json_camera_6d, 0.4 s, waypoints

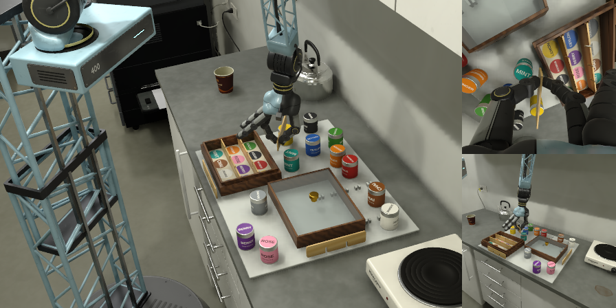R 154 -51 1928, -1 81 59, -98 -13 17, 0, tips 0 -9 175, 30 122 159, 0 13 177, -30 123 159. Base. Camera 1204, -10 -82 -57
{"arm": {"position": [0.154, -0.051, 1.928], "rotation": [-0.216, 0.575, -0.789, -0.976, -0.132, 0.171], "gripper": 0.000, "thumb": [0.000, -0.009, 0.175], "index": [0.030, 0.122, 0.159], "middle": [0.000, 0.013, 0.177], "ring": [-0.030, 0.123, 0.159]}, "base": [0.000, 0.000, 0.000]}

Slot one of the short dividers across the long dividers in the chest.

{"arm": {"position": [0.055, -0.061, 1.960], "rotation": [-0.647, 0.482, -0.591, -0.762, -0.399, 0.509], "gripper": 0.000, "thumb": [0.000, 0.004, 0.169], "index": [0.030, 0.126, 0.156], "middle": [0.000, -0.003, 0.170], "ring": [-0.030, 0.125, 0.156]}, "base": [0.000, 0.000, 0.000]}
